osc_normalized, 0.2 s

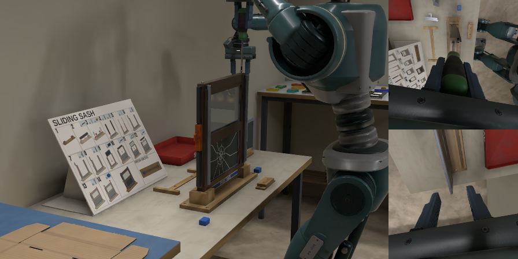R 489 -439 315, -1 -1 -100, 100 3 -1, 44. L 367 -160 522, 1 0 -100, -98 21 -1, 29. Base. Camera -308 1478 558, 45 -87 -21, -89 -46 0

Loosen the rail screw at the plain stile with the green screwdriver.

[0.000, 0.000, 0.000, 0.000, 0.000, 0.000, 0.20, 0.003, 0.003, 0.001, -0.010, -0.006, 0.692, 0.99, 0.000, 0.000, 0.000]
